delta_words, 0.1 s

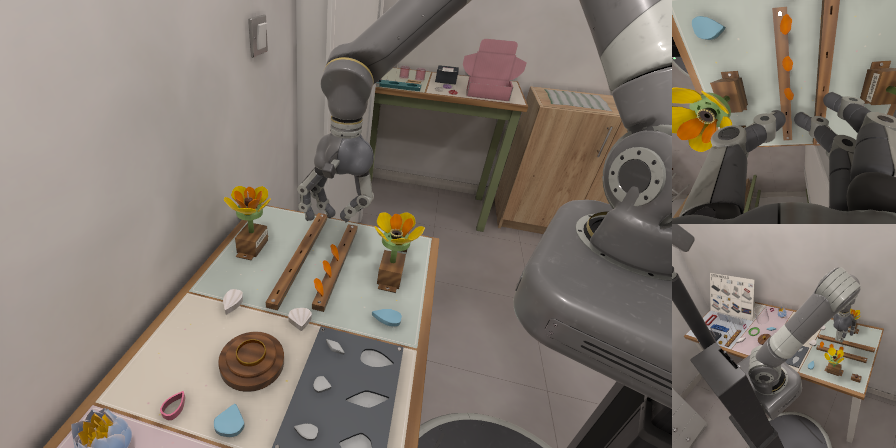R 33 453 708, 1 100 -1, -93 1 38, 11, tips 0 -10 175, 30 60 178, 0 25 178, -30 60 178. Camera 602, 3 57 82, 100 -5 0

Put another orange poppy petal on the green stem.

R left 15 down 37 away 1 ccw 6 tipleft 1 open 1t500500501i500500500m500500500r500499500
